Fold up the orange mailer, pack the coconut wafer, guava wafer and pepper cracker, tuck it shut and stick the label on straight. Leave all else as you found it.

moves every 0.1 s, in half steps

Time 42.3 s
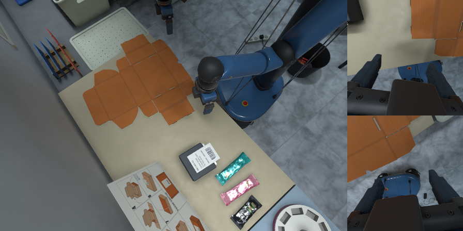C570 R482682438500600500472500596094e555639465 L521675330500600500472500596094e590642361

hold
B501499501
B504497503
B509495505
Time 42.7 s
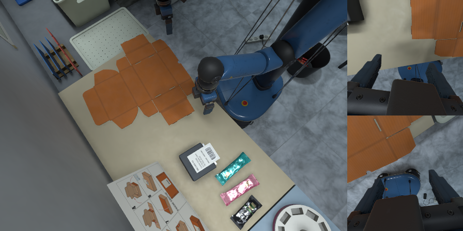C570 R481682438500600500472500596094e554639465 L520675330500600500472500596094e590642361

B513493507
B517490509
B521488512
L498500501 B525486514
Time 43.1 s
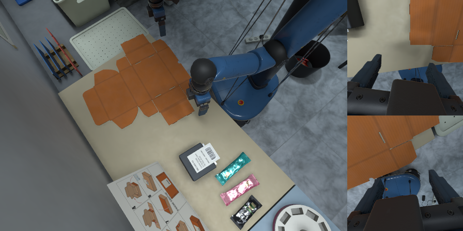C570 R471682435500600500469500595094e545639465 L514675329500600500469500595094e584642362

B527484516
B529483517
B531482518
B533481519
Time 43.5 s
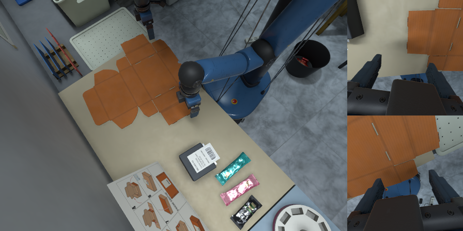C570 R457682430500600500464500593094e530639464 L505675326500600500464500593094e573642363

B535480520
B535480520
B534480520
B534481520
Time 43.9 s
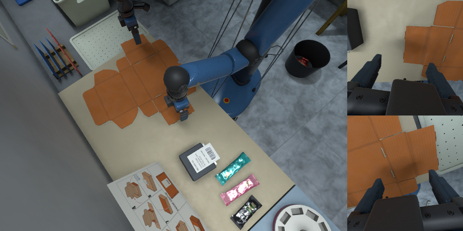C570 R439682424500600500458500591094e511639462 L495676323500600500458500591094e560642364

B533482519
B531483518
B528483517
B526485515
